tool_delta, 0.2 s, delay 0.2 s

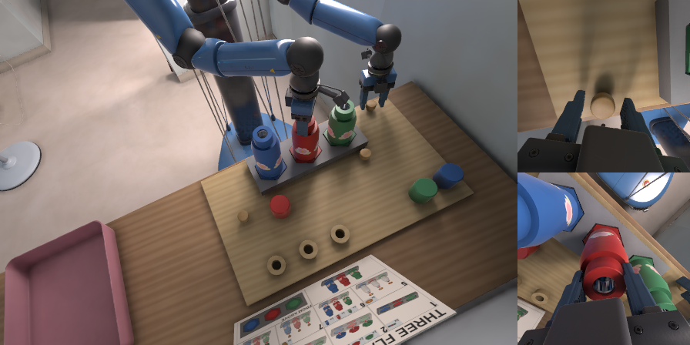R 31 630 451, 0 100 0, 27 0 96, 52. L 266 782 612, 1 99 -17, -100 0 -6, 51. Base. Camera 829, -14 89 43, 99 15 0

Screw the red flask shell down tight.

R500500500500500497521 L500500500 B500500500
